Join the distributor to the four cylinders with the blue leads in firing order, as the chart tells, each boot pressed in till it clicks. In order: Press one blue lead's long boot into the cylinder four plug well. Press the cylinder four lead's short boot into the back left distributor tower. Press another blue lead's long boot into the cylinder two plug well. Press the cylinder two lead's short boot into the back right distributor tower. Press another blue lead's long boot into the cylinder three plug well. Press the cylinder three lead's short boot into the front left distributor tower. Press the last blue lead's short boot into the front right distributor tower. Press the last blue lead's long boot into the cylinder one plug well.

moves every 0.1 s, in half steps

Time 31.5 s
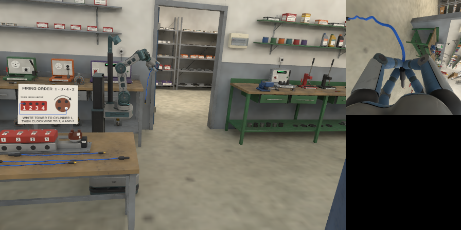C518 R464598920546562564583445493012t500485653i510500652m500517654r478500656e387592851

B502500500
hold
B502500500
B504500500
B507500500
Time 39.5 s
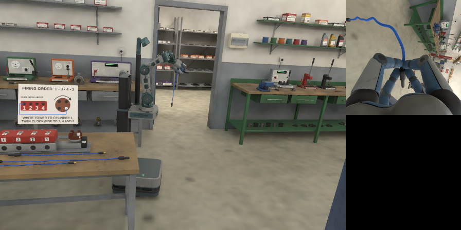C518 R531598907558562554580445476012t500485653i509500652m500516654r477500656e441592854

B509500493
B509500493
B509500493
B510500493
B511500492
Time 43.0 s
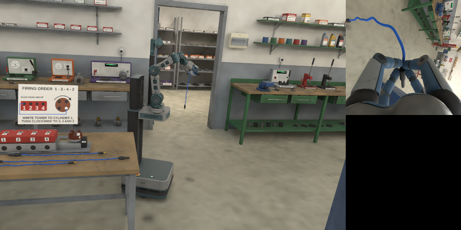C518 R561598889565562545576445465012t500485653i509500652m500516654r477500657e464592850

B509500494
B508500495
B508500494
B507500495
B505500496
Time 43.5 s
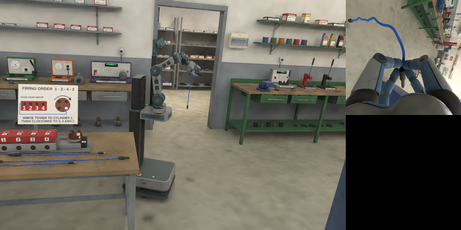C518 R565598886566562543575446463012t500485653i509500652m500516654r477500657e467592849

B504500497
B503500497
hold
R500500500
B501500500
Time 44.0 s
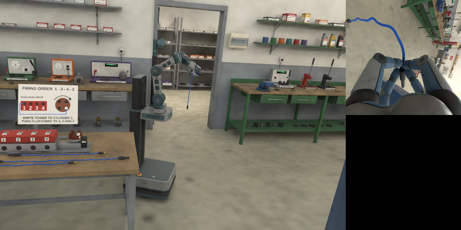C518 R565598885566562543575445463012t500485653i509500652m500516654r477500657e468592848

B503500499
B504500498
B504500496
B505500495
B507500495
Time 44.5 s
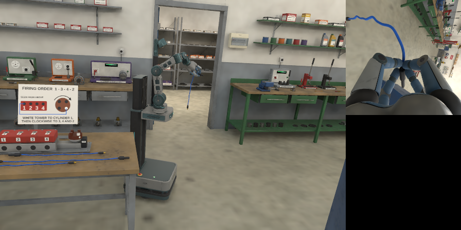C518 R568598884566562542575445462012t500485653i509500652m500516654r477500657e470592848

B508500495
B509500494
B509499493
Rt500519489 B510499493
B510499493
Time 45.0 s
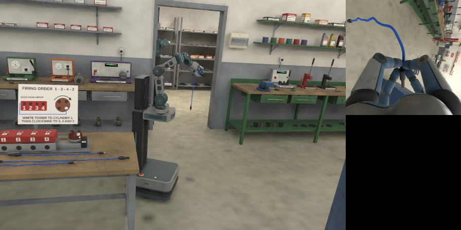C518 R572598880568562540574445460012t500485653i509500652m500516654r477500657e473592847

B510500494
B510500493
B511499493
B511499492
B510500494
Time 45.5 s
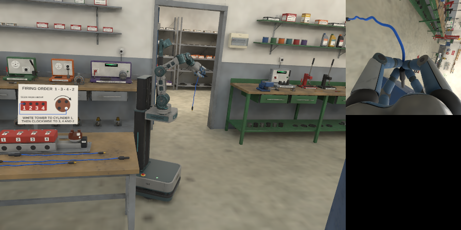C518 R578598875569562538572445458012t500484653i509500652m500516654r477500657e478592845

B509500495
B508500494
B508500493
B507500494
B506500496
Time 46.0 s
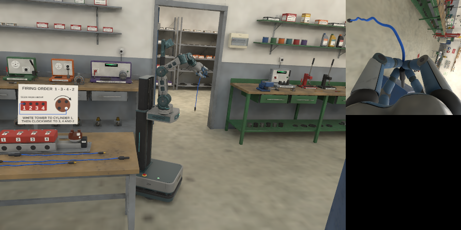C518 R582598872570562537572445456012t500484653i509500652m500516654r477500657e481592844

B505500497
B503500497
B502500498
hold
B501500499
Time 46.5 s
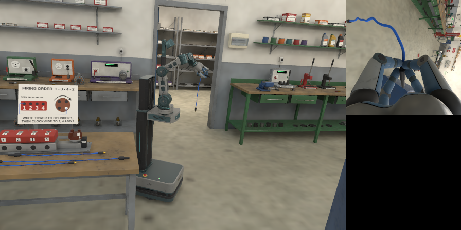C518 R583598871570562536571445456012t500484653i509500652m500516654r477500657e482592843

B501500499
B503500498
B504500497
B505500496
B506500495
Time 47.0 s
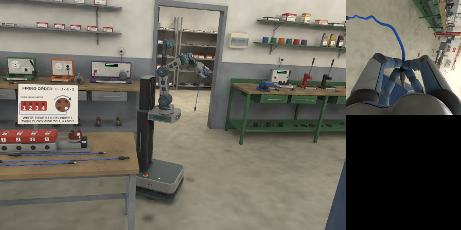C518 R584598869570562536571445455012t500484653i509500652m500516654r477500657e484592843

B508500494
B509499494
B509499494
B509500494
B510500494
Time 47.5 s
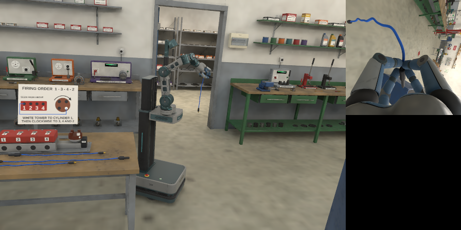C518 R588598866571562534570445454012t500484653i509500652m500516654r477500657e487592841

B511499493
B511499492
B510499493
B510500494
B510500494
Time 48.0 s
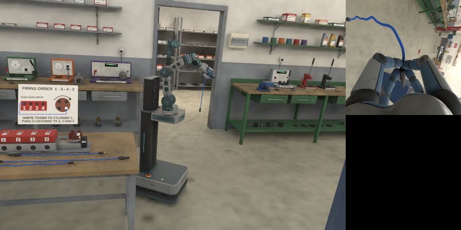C518 R593598861572562532568445452012t500484653i509500652m500516654r477500657e491592839

B509500493
B508500493
B508500494
B507500495
B506500496
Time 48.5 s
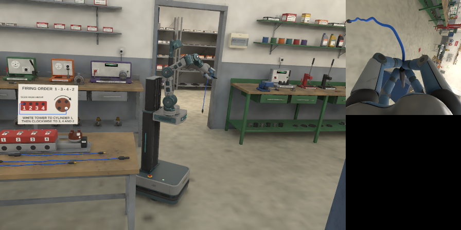C518 R597598857573562530567445450012t500484653i509500652m500516654r477500657e494592838

B505500496
B503500497
B502500498
hold
hold
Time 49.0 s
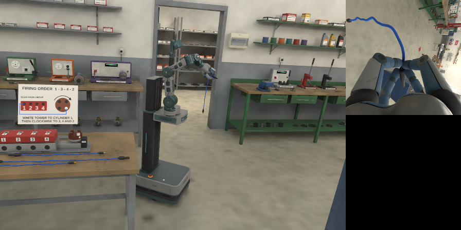C518 R598598856573562530567445450012t500484653i509500652m500516654r477500657e495592837

B502500499
B503500498
B504500497
B505500496
Ri475500480 B507500495
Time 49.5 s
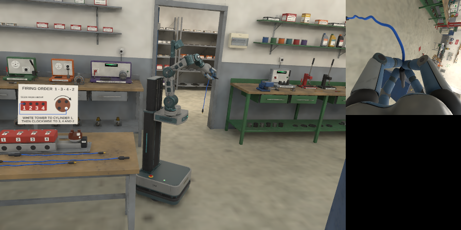C518 R600598854573562529566445449012t500484653i509500652m500516654r477500657e497592836

B508499494
B508499494
B509499494
B510500494
B510500494
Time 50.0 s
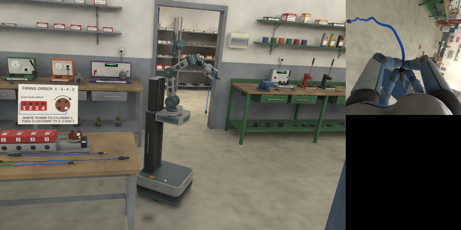C518 R604598849574562527565445447012t500484653i508500652m500516654r476500657e500592835

B510500493
B510499492
B511499493
B511500494
B510500494
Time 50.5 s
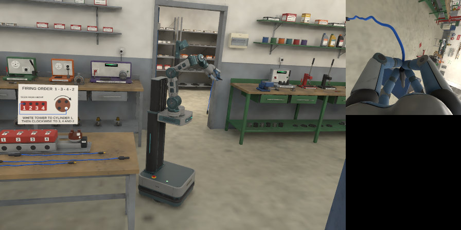C518 R608598844574562525564445446012t500484653i508500652m500515654r476500657e504592832

B509500493
B508500493
B507500494
B507500495
B506500496
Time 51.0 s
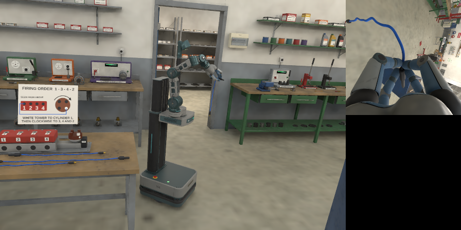C518 R611598840575562524563445444012t500484653i508500652m500515654r476500657e507592830

B505500497
B503500497
B502500498
hold
B501500499
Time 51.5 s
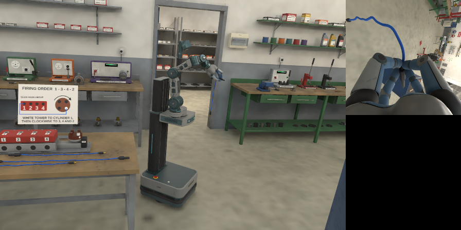C518 R612598839575562523562445444012t500484653i508500652m500515653r476500657e508592830

B502500498
B503500497
B504500496
B506500496
B507500495
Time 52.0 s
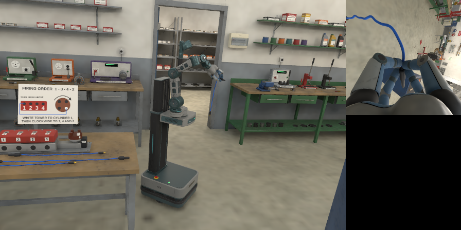C518 R613598837576562522561445443012t500484653i508500652m500515653r476500657e509592829

B507500495
B508500494
B509500494
B510499493
B511500493
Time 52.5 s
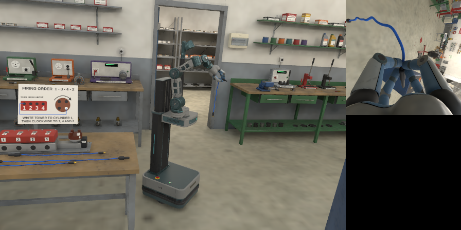C518 R617598832576562520560445441012t500484653i508500652m500515653r476500657e512592827

B511500494
B510500494
B510499492
B510499492
B510500494
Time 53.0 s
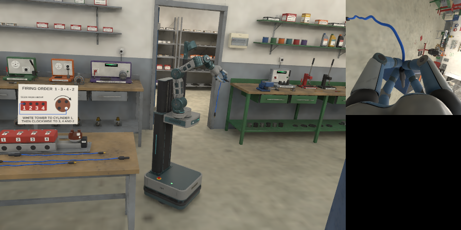C518 R620598826577562518558445440012t500484654i508500652m500515653r476500657e516592824

B509500495
B508500494
B507500494
B506500495
B505500496
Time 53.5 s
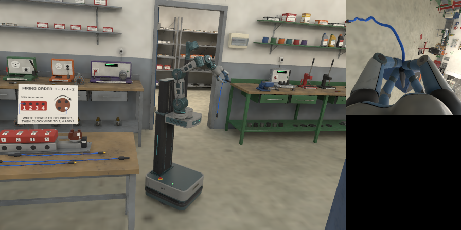C518 R623598822577562517557445439012t500484654i508500652m500515653r476500657e519592822

B504500497
B503500498
hold
hold
hold
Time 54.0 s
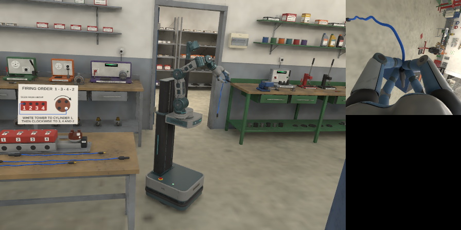C518 R624598822577562517557445439012t500484654i508500652m500515653r476500657e520592821

B500500499
B501500499
B502500498
hold
B502500499
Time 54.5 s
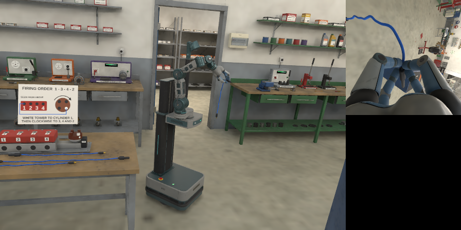C518 R624598821577562516557445438012t500484654i508500652m500515653r476500657e520592821

B502500498
B503500498
B503500498
B504500498
B504500497
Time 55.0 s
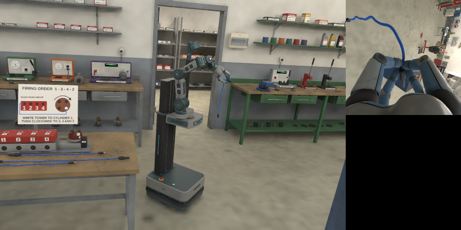C518 R625598819577562516556445438012t500483654i508500652m500515653r476500657e521592820

B504500497
B504500497
B505500497
B505500496
B505500496
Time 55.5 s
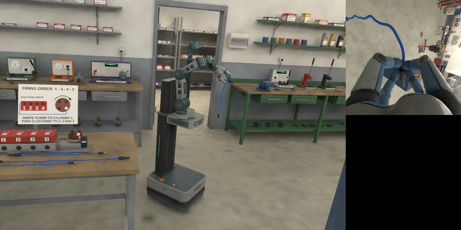C518 R627598816577562515555445437012t500483654i508500652m500515653r476500657e522592819

B505500496
B506500496
B507500495
B507500495
B507500495
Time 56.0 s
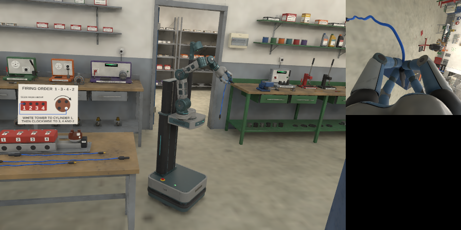C518 R629598813578562513554445436012t500483654i508500652m500515653r476500657e524592818

B507500495
B507499495
B508499494
B508499494
B508500495
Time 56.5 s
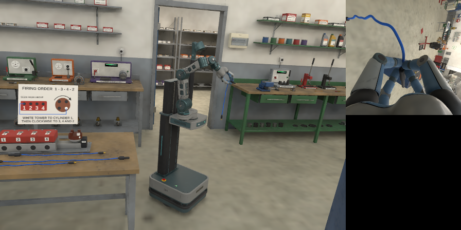C518 R631598808578562511553445435012t500483654i508500652m500515653r476500657e527592815

B509500495
B509499494
B509499493
B509499494
B510499494
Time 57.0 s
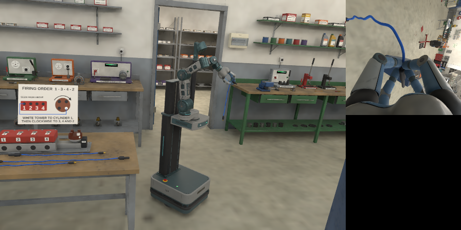C518 R634598803578562510551445434012t500483654i508500652m500515653r476500657e530592813

B510499493
Rt500521488 B511499493
B511500493
B511500494
B511500493
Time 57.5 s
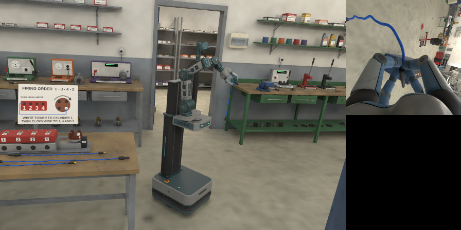C518 R637598797578562507549445432012t500483654i508500652m500515653r476500657e533592810

B511499491
B512499491
B512499492
B512500493
B512500492
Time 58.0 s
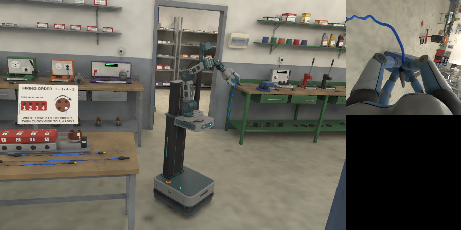C518 R640598790579562505547445431012t500483654i508500652m500515653r476500657e537592806

B513499491
B513499491
B513500492
B513500492
B514499490
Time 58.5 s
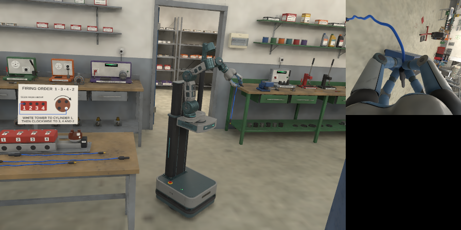C518 R643598782579562502545445429012t500483654i508500652m500515653r476500657e541592802

B514499489
B514499491
B514500492
B514500491
B514499490
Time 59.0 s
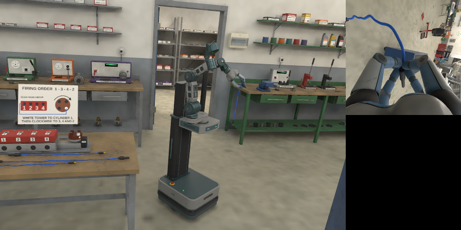C518 R646598773579562499542445427012t500483654i508500652m500515653r476500657e545592797

B515499489
B515499490
B515500491
B515500491
B516500490
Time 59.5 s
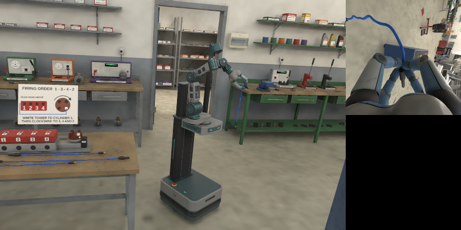C518 R649598764579562495539445426012t500483654i508500652m500515653r476500657e549592792

B516500489
B516500489
B516500489
B516500489
B516500489
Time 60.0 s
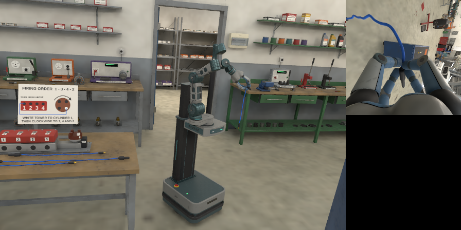C518 R652598754578562492535445424012t500483654i508500652m500515653r476500657e553592786

B516499488
B517499488
B517499489
B517500490
B517500489
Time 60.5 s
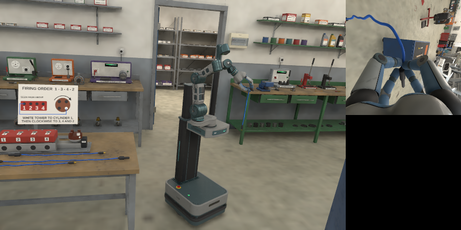C518 R655598743578562489532445422012t500483654i508500652m500515653r476500657e557592780

B517500488
B517500488
B517500488
B517500488
B517500488
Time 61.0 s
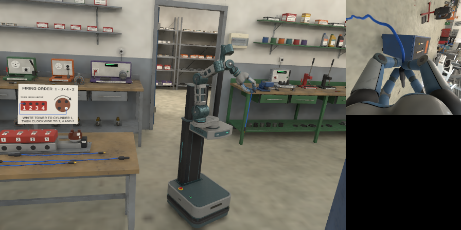C518 R657598732577562485528445421012t500483654i508500652m500515653r476500657e560592774

B518499488
B518499487
B517499488
B517500489
B518500488
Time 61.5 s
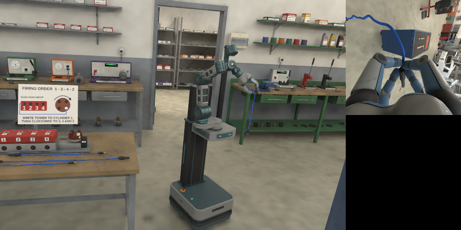C518 R658598721576562481524445420012t500483654i508500652m500515653r476500657e564592767

B518500487
B518499487
B518500488
B518500489
B518500488
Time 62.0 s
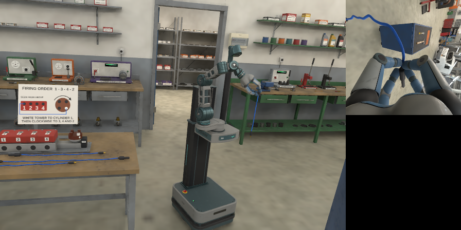C518 R659598709575562477520445419012t500483654i508500652m500515653r476500657e567592760

B518499486
B518499487
B518500488
Ri475500480 B518500489
Rt500521487 B518500487
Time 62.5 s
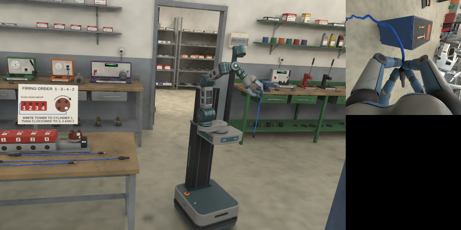C518 R659598697574562474516445418012t500483654i508500652m500515653r476500657e570592752

B518499487
B518499487
B517500488
B517500489
B518500487
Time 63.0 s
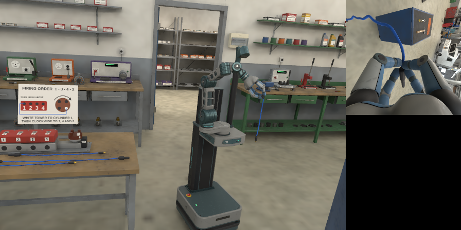C518 R659598686573562470512445417012t500483654i508500652m500515653r476500657e573592745

B518499487
B518500488
B518500488
B518500487
B517499487
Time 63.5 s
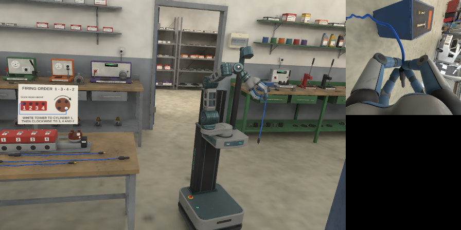C518 R658598674571562466508445417012t500483654i508500652m500515653r476500657e575592738

B517500488
B517500488
B518499487
B518499487
B517500489
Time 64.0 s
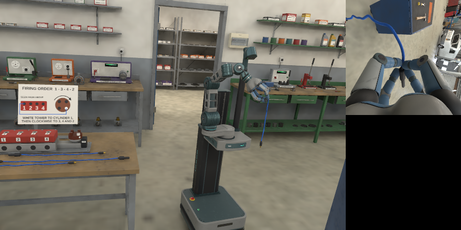C518 R657598662570562463504445416012t500483654i508500652m500515653r476500657e577592730

B516500490
B517499487
B517499487
B517500489
B516500490
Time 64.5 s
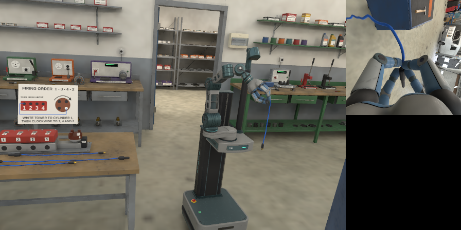C518 R655598652568562460500445416012t500483654i508500652m500515653r476500657e578592723

B516500488
B516499487
B517499488
B516500489
B516500491
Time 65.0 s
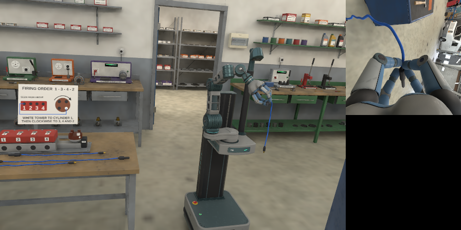C518 R653598641566562457497445416012t500483654i508500652m500515653r476500657e579592716

B516500489
B515499488
B515499489
B515500489
B515500490
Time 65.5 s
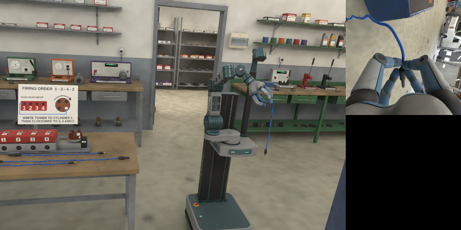C518 R650598632564562454493445416012t500483654i508500652m500515653r476500657e580592709

B515500489
B515499489
B514500490
B514500491
B514500490
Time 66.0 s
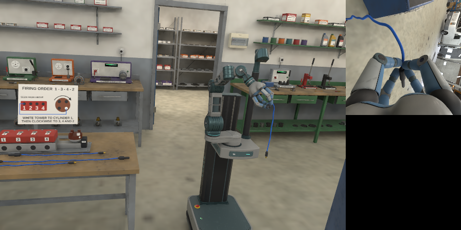C518 R648598623562562452490445417012t500483654i508500652m500515653r476500657e580592703

B514499489
B513499490
B513500491
B513500491
B513499490
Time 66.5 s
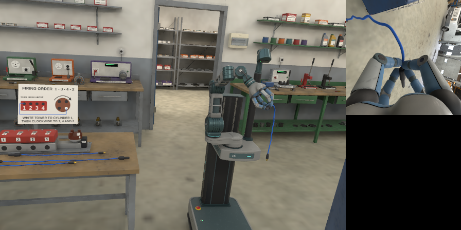C518 R645598614560562450487445417012t500483654i508500652m500515653r476500657e580592697

B513499490
B513500492
B512500493
B512500492
B512499490
